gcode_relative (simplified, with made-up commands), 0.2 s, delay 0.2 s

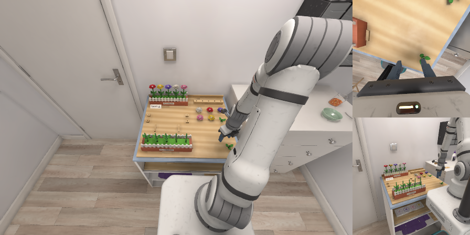R 397 -121 123, -1 1 -100, 45 -89 -1, 52. Base. Head 2 51. Camera 0 152 793, 63 2 -78, 3 -100 0

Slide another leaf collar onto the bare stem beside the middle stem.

G91 G1 X-0.2 Y-16.6 Z-17.6 A0.0 B0.0 C-0.2 S52.3
